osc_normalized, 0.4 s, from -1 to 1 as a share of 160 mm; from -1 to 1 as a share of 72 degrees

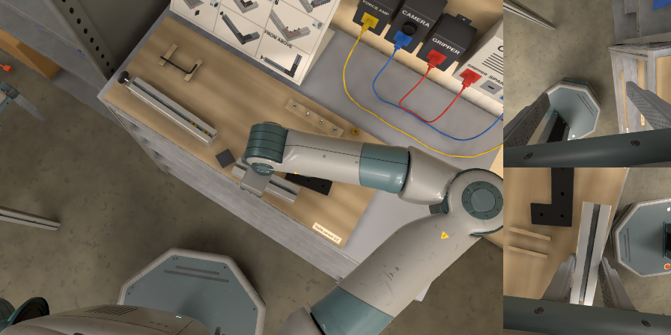R 449 -186 923, 0 0 -100, -95 30 0, 38. L 422 331 1040, 0 0 -100, 91 -42 0, 128. Base. Camera 240 -182 1867, 24 2 -97, 15 -99 1

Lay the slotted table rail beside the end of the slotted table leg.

[0.319, 0.197, 0.055, -0.001, 0.002, 0.314, 0.99, 0.000, 0.000, 0.000, 0.000, 0.000, 0.000, -1.00, 0.000, 0.000, 0.000]
